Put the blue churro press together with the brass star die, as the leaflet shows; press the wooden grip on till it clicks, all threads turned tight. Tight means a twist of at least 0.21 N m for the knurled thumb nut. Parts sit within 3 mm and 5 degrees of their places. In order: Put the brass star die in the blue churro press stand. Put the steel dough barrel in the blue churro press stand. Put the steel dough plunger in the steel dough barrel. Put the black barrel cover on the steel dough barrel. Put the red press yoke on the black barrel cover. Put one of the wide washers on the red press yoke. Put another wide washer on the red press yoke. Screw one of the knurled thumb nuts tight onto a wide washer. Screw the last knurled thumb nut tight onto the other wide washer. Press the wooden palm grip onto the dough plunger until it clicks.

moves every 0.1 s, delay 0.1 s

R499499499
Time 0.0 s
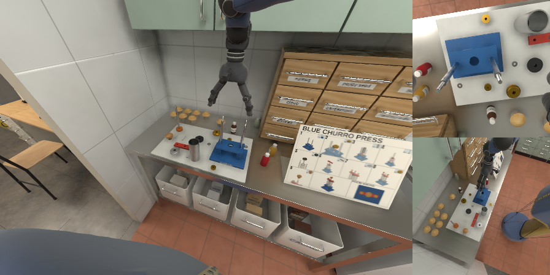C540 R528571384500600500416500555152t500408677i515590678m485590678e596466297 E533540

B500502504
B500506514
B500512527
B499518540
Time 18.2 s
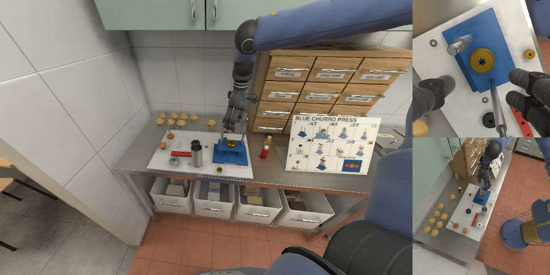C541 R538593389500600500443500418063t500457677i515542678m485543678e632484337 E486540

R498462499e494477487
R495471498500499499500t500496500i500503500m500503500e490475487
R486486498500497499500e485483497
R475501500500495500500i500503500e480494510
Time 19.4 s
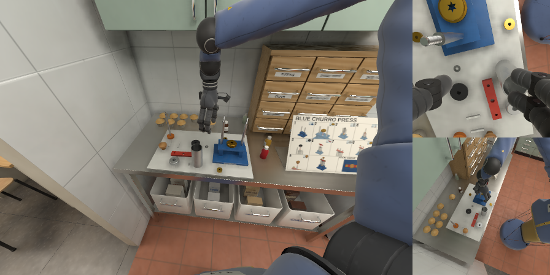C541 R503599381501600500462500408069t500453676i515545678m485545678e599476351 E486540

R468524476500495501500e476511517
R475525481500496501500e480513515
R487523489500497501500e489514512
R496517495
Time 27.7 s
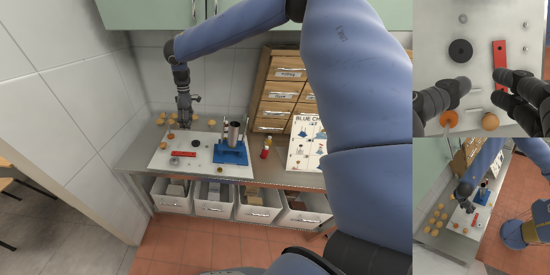C541 R473612408504599489475490404025t500476677i515523678m485523678e561488365 E486540

R467506535499500500500e451516507
R470503535e451514504
R472502530500499500500
R475503523
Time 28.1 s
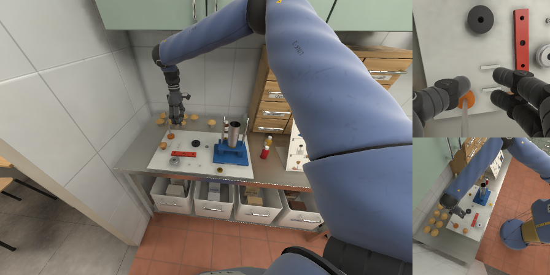C541 R460615423505599486475487404025t500475677i515523678m485523678e539494367 E486540

R479506514
R485506506
R492504501
hold
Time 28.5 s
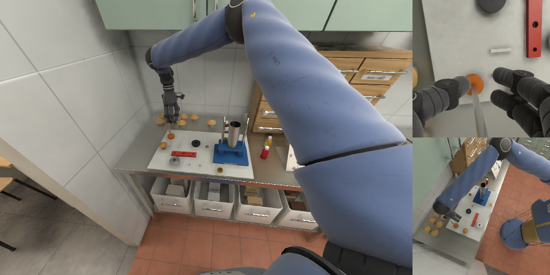C541 R453618427505599486476487404025t500475677i515523678m485523678e531499367 E486540

hold
hold
hold
R489498501
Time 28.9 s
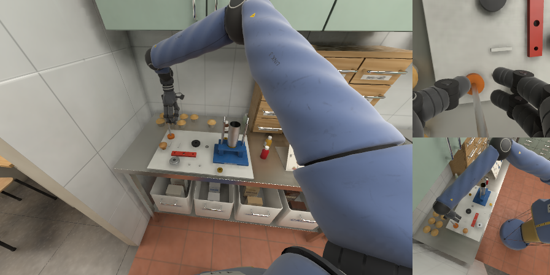C541 R453618427504599486476488404025t500475677i515523678m485523678e531498368 E486540

R479497502
R475498503
R476498504t500504500i500496500m500495500
R480499503t500505500i500495500
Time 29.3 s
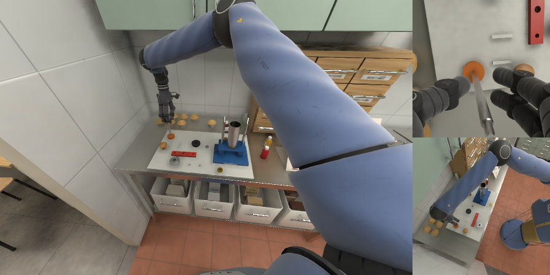C541 R444617429505599486475488404024t500476677i515523678m485522678e520502366 E486540

R485499502t500505500m500495500
R492499501t500505500i500495500m500495500
Rt500505500i500495500m500495500
Rt500505500i500495500m500495500
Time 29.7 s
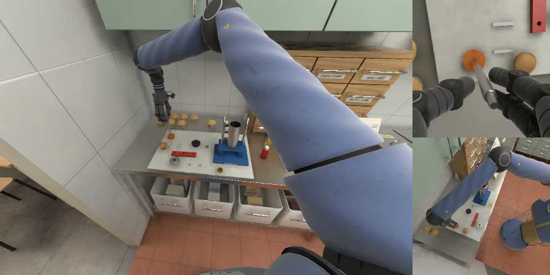C541 R440617430505599486476488404013t500482677i515517678m485517678e515503365 E486540

Rt500505500i500495500m500494500
Rt500505500i500495500m500494500
Rt500502500i500499500m500494500
Rt500502499i500497499m500498499
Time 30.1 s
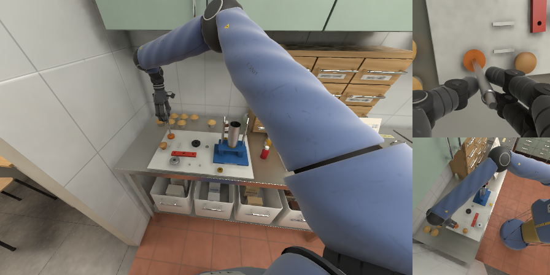C541 R440617430505599486476488404003t500486677i515514679m485509678e515503365 E486540

Rt500507496i500493496m500496497
Rt500512494i500488495m500493496
Rt500513494i500488495m500492496
Rt500508497i500491497m500497499
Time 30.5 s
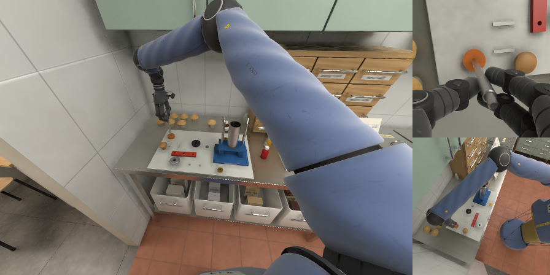C541 R440617430505599486476488404000t500489675i515514678m485505675e515503365 E486540

Rt500503499i500494498m500503501
Ri500493498
R499497498
R499495498t500504498m500501500
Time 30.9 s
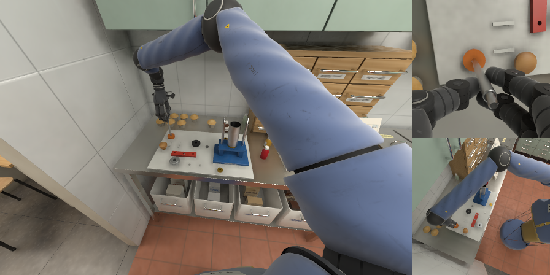C541 R440617430504599486476488404000t500488676i515514678m485506676e515503365 E486540

R499492499
R500488499
R500486498
R500486498t500506498m500499500
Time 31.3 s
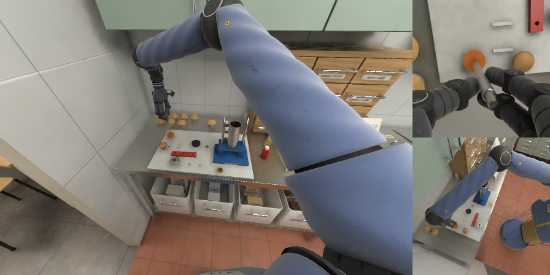C541 R440614430504599486476488404000t500488676i515514678m485506676e515502364 E486540

R500487498t500507498i500491497m500498500
Rt500508497i500490496m500497499
R499496499t500509496i500489495m500496499
Rt500510495i500487494m500496498
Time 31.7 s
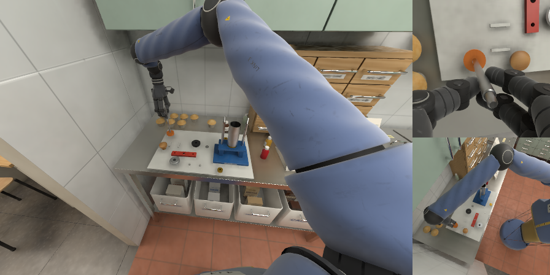C541 R440610430504599486476488404000t500489676i515514679m485504675e515499363 E486540

Rt500512494i500486494m500496498
hold
Rm500496499
R500498497t500511495
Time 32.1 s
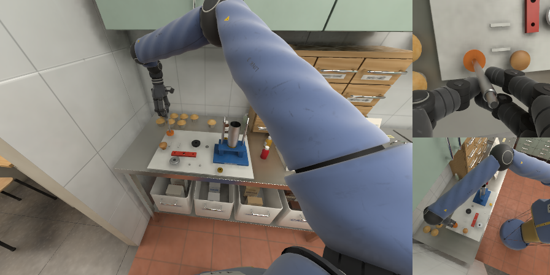C541 R440610430504599486476488404000t500489676i515513678m485503675e514499363 E486540

hold
R500499498
hold
hold
